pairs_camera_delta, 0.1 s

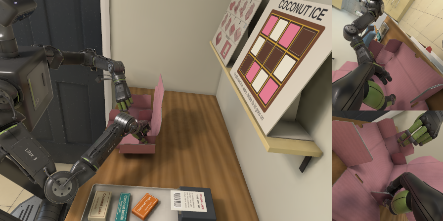R -96 139 1034, 42 74 53, -11 -54 84, 0, tips 12 39 124, 22 52 124, 6 51 124, -10 43 56, -22 42 51. L -201 0 1146, 27 80 53, -10 -52 85, 31, tips 15 -24 124, 24 -70 125, 6 -70 125, -10 -40 66, -22 -40 59. Base. Camera 706, 10 -85 -51

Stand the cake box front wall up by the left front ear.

R: position x=+0 y=+9 z=+3 rotation rx=-0.6 ry=-0.4 rz=+1.1 grip=+1 thumb thumb_x=+11 thumb_y=+30 thumb_z=-14 index index_x=-1 index_y=-10 index_z=-5 middle middle_x=-2 middle_y=-16 middle_z=-9 ring ring_x=+0 ring_y=+0 ring_z=+0 little little_x=+1 little_y=+0 little_z=+1 | L: position x=-27 y=-27 z=+15 rotation rx=+0.8 ry=+5.7 rz=-9.3 grip=+1 thumb thumb_x=+0 thumb_y=+0 thumb_z=+0 index index_x=+0 index_y=+0 index_z=+0 middle middle_x=+0 middle_y=+0 middle_z=+0 ring ring_x=+0 ring_y=+0 ring_z=+0 little little_x=+0 little_y=+0 little_z=+0 | base forward=+0 left=+0 turn_left=+0.0
